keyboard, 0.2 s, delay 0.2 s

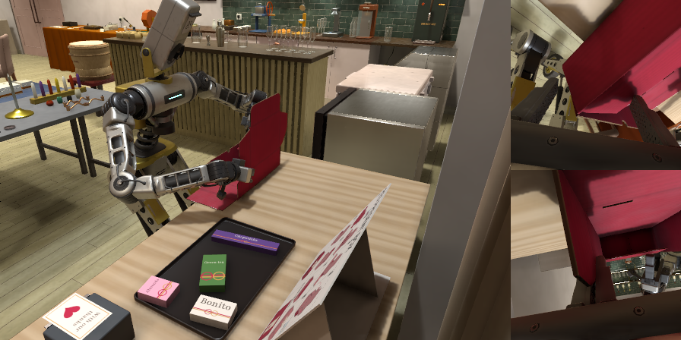R -18 596 1171, 46 42 78, -87 2 50, 3. L -37 599 1437, -25 85 -47, 12 -45 -88, 92. Base. Camera 1445, 0 45 89, 100 0 0

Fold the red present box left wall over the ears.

R> x3 L> d10 s7 i2 e11 l7 x26
